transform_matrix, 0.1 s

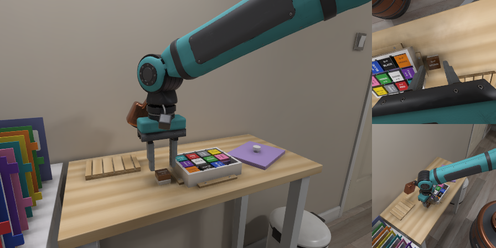R 676 275 52, 0 0 -100, 17 99 0, 45. Camera 234 505 294, 80 -54 -27, -56 -83 1
matrix: -0.986 0.166 0.002 0.676 0.166 0.986 -0.001 0.275 -0.003 -0.001 -1.000 0.052; gripper: 0.045

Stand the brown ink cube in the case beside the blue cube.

matrix: -0.986 0.166 0.002 0.675 0.166 0.986 -0.001 0.276 -0.002 -0.001 -1.000 0.040
